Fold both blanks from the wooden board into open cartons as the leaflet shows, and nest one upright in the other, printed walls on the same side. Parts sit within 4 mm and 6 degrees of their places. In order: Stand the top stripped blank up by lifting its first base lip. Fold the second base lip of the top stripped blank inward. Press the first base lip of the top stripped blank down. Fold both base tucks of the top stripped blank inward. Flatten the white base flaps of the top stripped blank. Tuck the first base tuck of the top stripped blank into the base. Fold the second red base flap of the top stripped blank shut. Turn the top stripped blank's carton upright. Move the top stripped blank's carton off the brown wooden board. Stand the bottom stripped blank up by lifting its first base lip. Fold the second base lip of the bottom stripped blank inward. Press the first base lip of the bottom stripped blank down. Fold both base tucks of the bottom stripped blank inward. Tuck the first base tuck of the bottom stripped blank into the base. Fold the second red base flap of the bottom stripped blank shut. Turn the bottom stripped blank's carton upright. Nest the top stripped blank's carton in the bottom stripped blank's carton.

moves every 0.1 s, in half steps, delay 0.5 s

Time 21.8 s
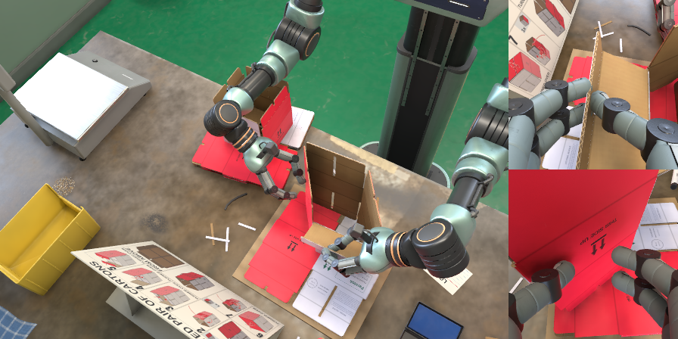C558 R496744384565559453443498418030t500476646i512523647m488523647e502714476 L512724335431567527540504591000t500504644i512491646m488492646e596700384

R552498473 L498502501
R524498489 L499500503498498501500
R489498509
R453498531
R432498538
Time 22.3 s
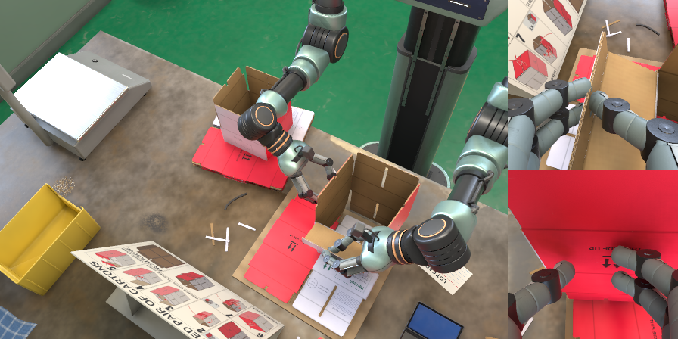C558 R516744379566559453443498418030t500476646i512523647m488523647e519717474 L512725334429567522536508593000t500504644i512491646m488491646e597702386

R425498532
R420498524
R413498514 Lt500473482i500527484m500526485
R418498503
R427498495
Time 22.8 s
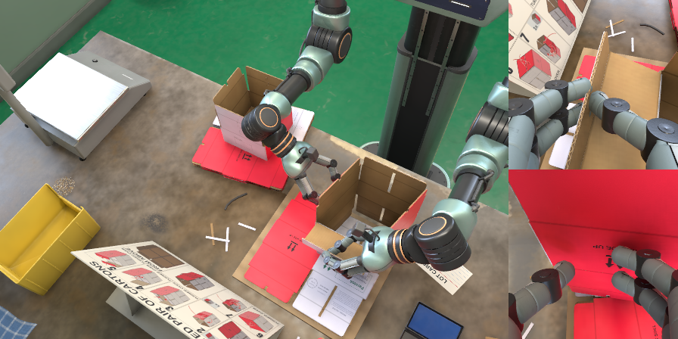C558 R514744380566559453443498418030t500476646i512523647m488523647e521717473 L512726334428567520535510593000t500504644i512491646m488491646e597703387

R459482496
R492450503498498501500
R513426508496496501500
R515424509496496501500
R509428503497494499500
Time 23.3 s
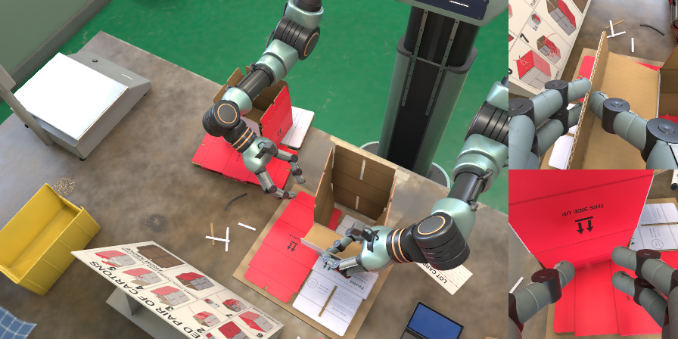C558 R491744383566559453443498418030t500476646i512523647m488523647e501713476 L512726334428567520535510593000t500504644i512491646m488491646e597703387

R501428497496494498500
R497426492493494497500
R498424487490492499500
R514430488490492499500 Lt500474483
R537440495490494499500
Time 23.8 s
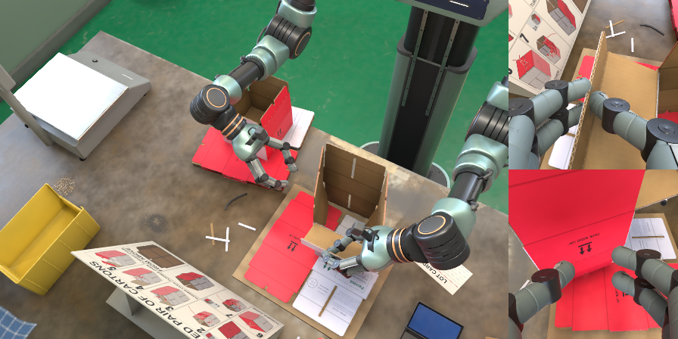C558 R490729384567558453445496417030t500476646i512523647m488523647e496711476 L512726334428567520535510593000t500504644i512491646m488491646e597703388

R556454501490496499500
R569468507493498500500
R580478509494498499500
R588486509494500499500
R592494509493500500500
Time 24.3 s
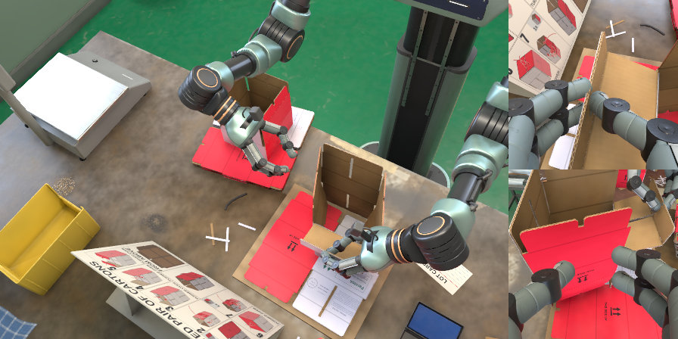C558 R491709381570554454451490414030t500476646i512523647m488523647e491707470 L511726334429567520535509593000t500504644i512491646m488491646e597703387

R595502510
R572504508497500499500
R537500505
hold
R497500502
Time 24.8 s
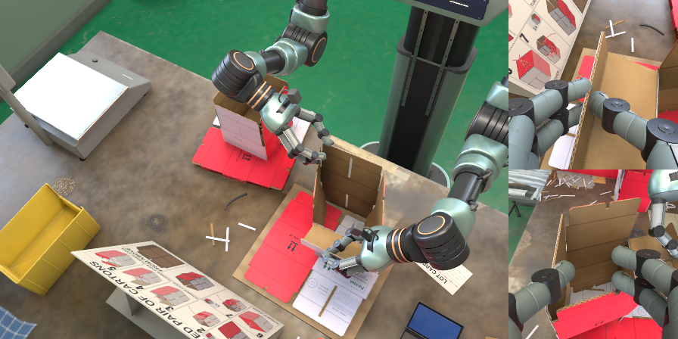C558 R512703383571551451451485414030t500476646i512523647m488523647e505713469 L512726334428567520535509593000t500504644i512491646m488491646e597703387

hold
hold
hold
L503496505
hold
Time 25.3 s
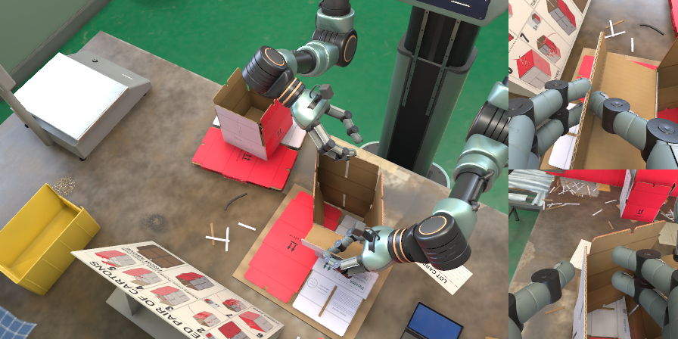C558 R524703383571550450451483414030t500476646i512523647m488523647e523715468 L512726334428567520535510593000t500504644i512491646m488491646e597703387

L501498504
Lt500474484i500528483m500526485
hold
R502500503
R509508503500502500500
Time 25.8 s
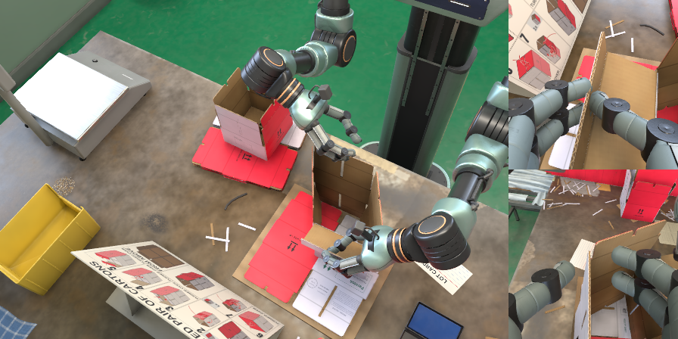C558 R524703384571550450451483414030t500476646i512523647m488523647e523715468 L512726334428567520535510593000t500504644i512491646m488491646e597703388

R514520503502504499500
R510530501502504499500
R502536499
R498538497
R497536495
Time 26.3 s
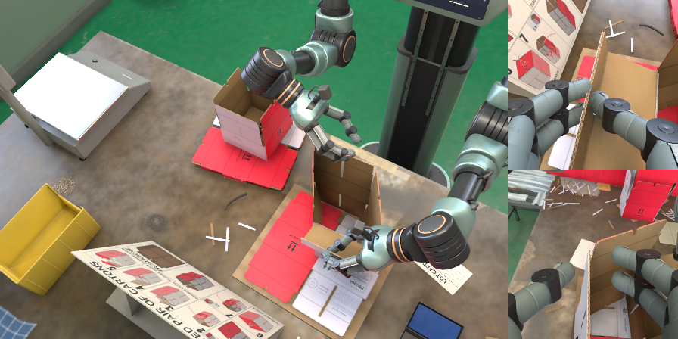C558 R524704384571550450451483414030t500476646i512523647m488523647e523715468 L512726334428567520535510593000t500504644i512491646m488491646e597703388

R499520498
hold
hold
hold
hold
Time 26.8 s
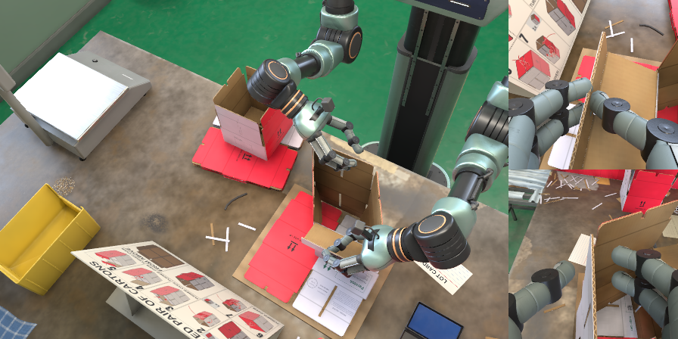C558 R525713383570549449449484415030t500476646i512523647m488523647e527716471 L512726335428567520535510593000t500504644i512491646m488491646e597703388

R499498503
hold
R499498503
hold
hold
Rt500505500i500495500m500495500
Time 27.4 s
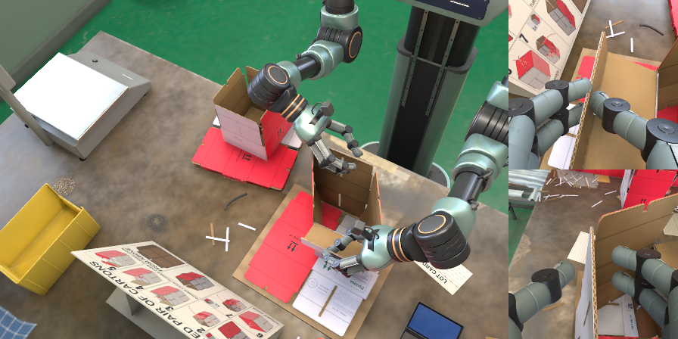C558 R525715382570550449449484415030t500476646i512523647m488523647e527717472 L512726335428567520535510593000t500504644i512491646m488491646e597703388

hold
Rt500505500i500494500m500494500
Rt500505500i500494500m500494500
Rt500505500i500494500m500494500
Rt500505500i500494500m500494500
Rt500505500i500494500m500494500
Rt500505500i500494500m500494500
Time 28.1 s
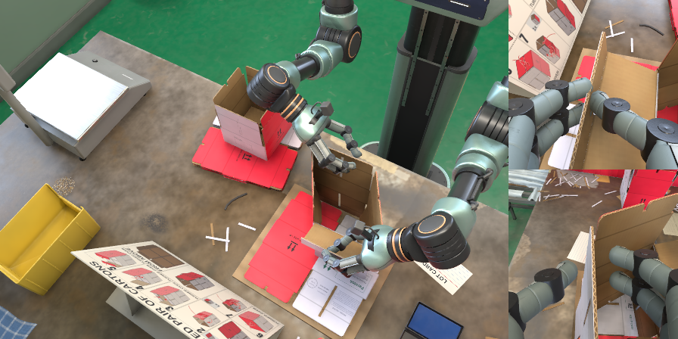C558 R525715383570550449449484415024t500479646i512520647m488520647e527717472 L512726335428567520535510593000t500504644i512491646m488491646e597703388

Rt500505500i500494500m500494500
Rt500505500i500494500m500494500
Rt500501499i500498499m500499499
Rt500513493i500489494m500491495
Rt500525485i500480489m500482490
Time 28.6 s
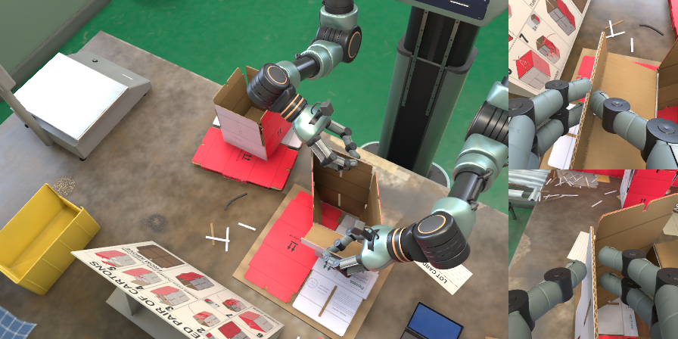C558 R525715383570550449449484415008t500487646i512512647m488512647e527717472 L512726334428567520535510593000t500504644i512491646m488491646e597703388

Rt500531479i500474485m500477486
hold
hold
hold
R502498503t500529481m500477487 L499496503
